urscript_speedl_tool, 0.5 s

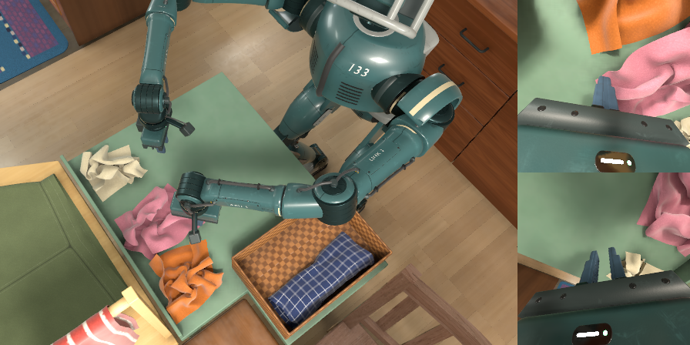R -198 1141 601, 0 100 0, -15 0 -99, 19. L -100 1199 417, 0 100 1, -98 0 18, 0. Base. Camera 1212, 4 91 42, 100 -4 0

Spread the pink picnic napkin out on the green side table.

speedl(in_tool([0.000, 0.000, 0.000, 0.00, 0.00, 0.00]), a=5) # right
rq_move(211) # right
speedl(in_tool([0.000, -0.001, -0.025, 0.00, 0.00, 0.00]), a=5) # left
rq_move(255) # left
set_base([0.000, 0.000, 0.000])
